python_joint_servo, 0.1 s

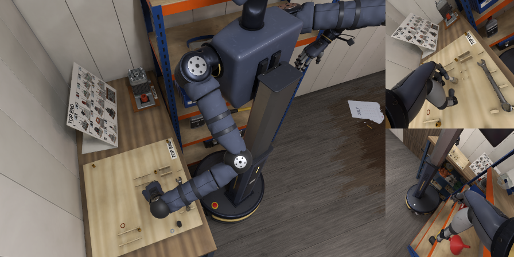R joints 72 143 -118 115 123 -70 -132, 17 -466 242, 0 0 -100, 13 99 0, 96, tips 15 -12 123, 21 106 124, 4 106 125, -13 107 122, -28 104 102. L joints -57 0 70 92 95 -74 -95, -47 507 102, 3 -1 -100, -99 12 -3, 16, tips 17 -25 107, 17 -69 108, 7 -43 74, -10 -40 66, -21 -39 59. Torso joints 931. Base. Camera -428 561 1135, 46 -30 -83, -59 -81 -4
right.servo_j([1.258, 2.496, -2.057, 2.015, 2.155, -1.219, -2.301])
right.gripper.move(0.096)
right.move_thumb(0.015, -0.012, 0.123)
right.move_index(0.021, 0.106, 0.124)
right.move_middle(0.004, 0.106, 0.125)
right.move_ring(-0.013, 0.107, 0.122)
right.move_little(-0.028, 0.104, 0.102)
left.servo_j([-1.001, -0.001, 1.224, 1.613, 1.661, -1.300, -1.655])
left.gripper.move(0.016)
left.move_thumb(0.017, -0.025, 0.107)
left.move_index(0.017, -0.069, 0.108)
left.move_middle(0.007, -0.043, 0.074)
left.move_ring(-0.010, -0.040, 0.066)
left.move_little(-0.021, -0.039, 0.059)
torso.move(0.931)
base.move(0.000, 0.000, 0.000)

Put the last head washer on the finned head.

right.servo_j([1.257, 2.498, -2.057, 2.016, 2.154, -1.218, -2.301])
left.servo_j([-0.997, 0.011, 1.270, 1.440, 1.696, -1.308, -1.745])
